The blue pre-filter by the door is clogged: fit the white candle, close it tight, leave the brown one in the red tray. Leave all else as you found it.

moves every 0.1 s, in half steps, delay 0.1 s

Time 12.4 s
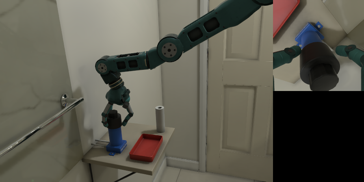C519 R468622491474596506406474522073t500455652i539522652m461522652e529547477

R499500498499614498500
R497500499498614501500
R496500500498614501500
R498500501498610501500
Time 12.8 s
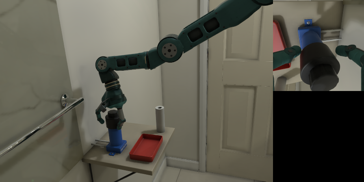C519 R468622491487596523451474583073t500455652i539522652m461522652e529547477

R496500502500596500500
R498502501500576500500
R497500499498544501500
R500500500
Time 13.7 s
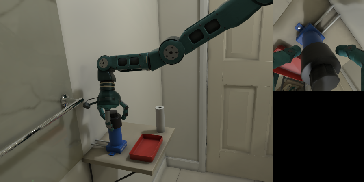C519 R468622491503597525513474596073t500455652i539522652m461522652e531549478

hold
R500500500500496500500t500504500i496498500m504498500
R500500500500492500500t500504500i496498500m499500500
R502498499500464500500t500501500i499500500m500500501
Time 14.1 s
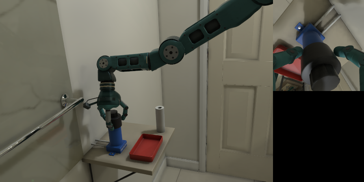C519 R468623491503597525510474596066t500459652i535520652m464521652e531549478

R503498501500432500500t500511498i485491496m516491496
R503500503500404500500t500523492i471483487m531482487
R503500503500390500500t500532487i461478478m540477478
R503498503502382499500i463479480m539478480
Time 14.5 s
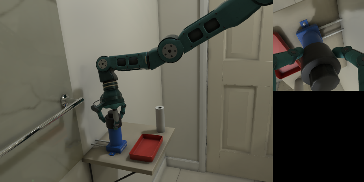C519 R468623491490597523461475589061t500461652i533519652m465520652e530548478

R502498505502380499500t500529489i464479481m537478481
R501498506502378499500t500528490i465480482m536479482
R501498506501378502500t500527490
R498498505501380502500i466480483m535480483
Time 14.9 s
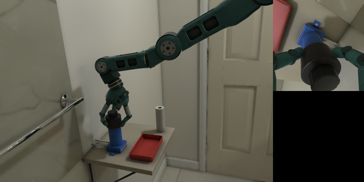C519 R468623492476597507408475529060t500462651i532519652m465520652e528545478

R496498506503380501500
R495498504503380501500t500526491i467481483m534480484
R494498505501378502500
R493498503501378502500
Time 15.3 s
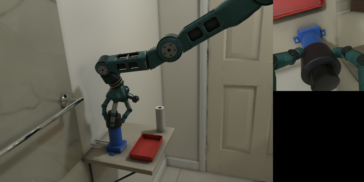C519 R469622492479597486418475449060t500462651i533519652m465520652e529547477

R493498503501380502500
R492498501501380502500
R491498500499380503500
R493498499499380503500
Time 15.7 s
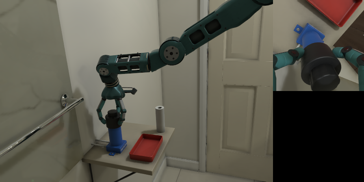C519 R468622492497597475485475405060t500462651i533519652m466520652e530550476

R492498497498380501500
R494498496500378500500
R493498494498382501500
R496498495498400501500
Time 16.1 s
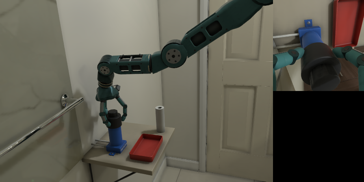C519 R468622493517597481562474426060t500462651i533519652m466520652e532552476

R496498495498422501500
R498498496498454501500
hold
hold
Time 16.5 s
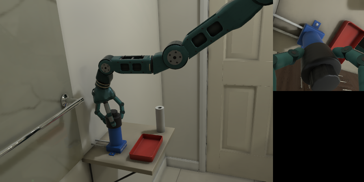C519 R468622492524597490589475463060t500462651i533519652m465520652e533554476

hold
Rt500513496i482489494m518489494
Rt500499500i499500500m501500500
R499498498499504498500i501500500m499500500
R499498498499506498500t500499500i501501500m499501500
R499500498500514500500t500499500i501500500m499501500
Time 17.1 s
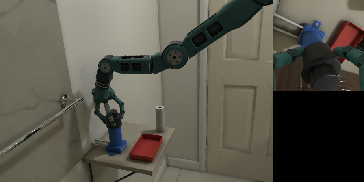C519 R467622492524597490589474462065t500460651i535520652m464521652e533554476

R502500499500528500500t500497500i501501500m498501500
R504500500499562498500i501501500m498501500
R505500502499596498500
R505500502500612500500
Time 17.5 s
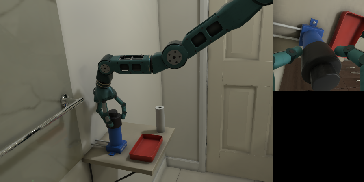C519 R467622492520597483573474437069t500458651i537521652m462522652e533553476

R505500502500614500500t500499501i502501500
R504500500500614500500t500498501
R503500501500614500500
R504500500500614500500
